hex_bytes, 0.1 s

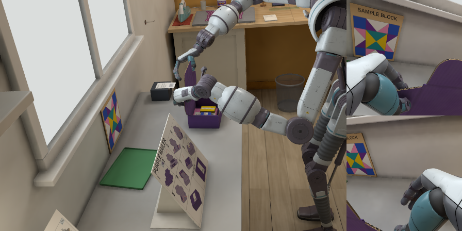R -41 948 2156, -9 81 -58, -98 4 21, 46, tips 21 25 153, 30 92 155, 6 92 154. L -48 943 1855, 4 71 70, 100 -4 -2, 0, tips 21 -47 153, 31 -64 155, 6 -68 154. Base. Camera 1941, -6 48 87, 99 11 0

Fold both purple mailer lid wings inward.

8297958248508197969D2800800800800800800800800800800800800800800800FFF800800800800800800800800800800800800
